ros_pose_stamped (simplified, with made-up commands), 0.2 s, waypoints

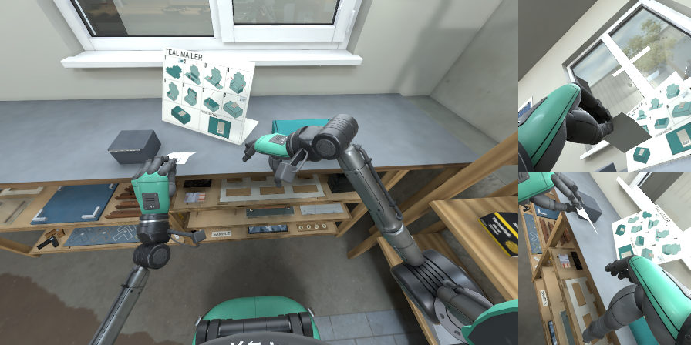R 454 -32 908, 12 13 -98, 70 70 17, 96, tips 15 -12 123, 21 106 124, 4 106 125, -12 107 122, -27 102 104. L 482 208 916, 98 1 -17, -17 1 -98, 0, tips 15 -40 124, 21 -51 126, 5 -51 126, -13 -49 121, -27 -49 109. Base. Head -4 40. Camera 152 -1 1257, 64 -5 -76, -6 -100 1
right_pose: {position: {x: 0.4543, y: -0.0318, z: 0.9080}, orientation: {x: 0.381, y: 0.920, z: 0.082, w: 0.029}}
right_gripper: {position: 0.0960}
right_thumb: {thumb_x: 0.0149, thumb_y: -0.0120, thumb_z: 0.1231}
right_index: {index_x: 0.0211, index_y: 0.1057, index_z: 0.1242}
right_middle: {middle_x: 0.0040, middle_y: 0.1059, middle_z: 0.1250}
right_ring: {ring_x: -0.0125, ring_y: 0.1069, ring_z: 0.1218}
right_little: {little_x: -0.0272, little_y: 0.1019, little_z: 0.1036}
left_pose: {position: {x: 0.4821, y: 0.2083, z: 0.9159}, orientation: {x: -0.542, y: 0.541, z: -0.451, w: 0.459}}
left_gripper: {position: 0.0000}
left_thumb: {thumb_x: 0.0150, thumb_y: -0.0403, thumb_z: 0.1243}
left_index: {index_x: 0.0206, index_y: -0.0512, index_z: 0.1257}
left_middle: {middle_x: 0.0046, middle_y: -0.0514, middle_z: 0.1255}
left_ring: {ring_x: -0.0126, ring_y: -0.0486, ring_z: 0.1210}
left_little: {little_x: -0.0273, little_y: -0.0487, little_z: 0.1095}
base: {forward: 0.0000, left: 0.0000, turn_left: 0.000}
head: {pan: -0.062, tilt: 0.706}

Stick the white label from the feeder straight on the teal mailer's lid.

right_pose: {position: {x: 0.4565, y: -0.0350, z: 0.9068}, orientation: {x: 0.378, y: 0.922, z: 0.082, w: 0.025}}
right_thumb: {thumb_x: 0.0150, thumb_y: -0.0122, thumb_z: 0.1232}
right_index: {index_x: 0.0211, index_y: 0.1062, index_z: 0.1243}
right_middle: {middle_x: 0.0040, middle_y: 0.1061, middle_z: 0.1250}
right_ring: {ring_x: -0.0124, ring_y: 0.1068, ring_z: 0.1218}
right_little: {little_x: -0.0277, little_y: 0.1044, little_z: 0.1020}
left_pose: {position: {x: 0.4834, y: 0.2055, z: 0.9157}, orientation: {x: -0.541, y: 0.543, z: -0.448, w: 0.460}}
left_thumb: {thumb_x: 0.0160, thumb_y: -0.0511, thumb_z: 0.1206}
left_index: {index_x: 0.0202, index_y: -0.0440, index_z: 0.1229}
left_middle: {middle_x: 0.0040, middle_y: -0.0482, middle_z: 0.1239}
left_ring: {ring_x: -0.0122, ring_y: -0.0482, ring_z: 0.1210}
left_little: {little_x: -0.0273, little_y: -0.0487, little_z: 0.1094}
base: {forward: 0.0638, left: -0.1427, turn_left: 0.004}
head: {pan: -0.062, tilt: 0.710}
